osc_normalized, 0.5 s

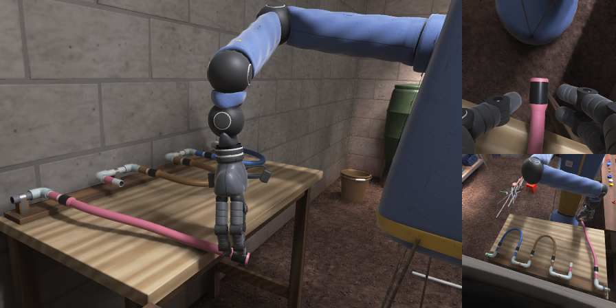R 420 234 34, -15 -1 -99, -50 86 7, 44, tips 0 -34 176, 15 32 178, -15 33 178. Base. Camera -27 760 395, 65 -72 -24, -74 -67 4

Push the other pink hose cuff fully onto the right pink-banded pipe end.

[-0.020, 0.005, -0.136, -0.002, 0.005, 0.018, 0.61, 0.000, 0.044, 0.000, 0.000, -0.038, 0.000, 0.000, -0.038, 0.000, 0.000, 0.000, 0.000]
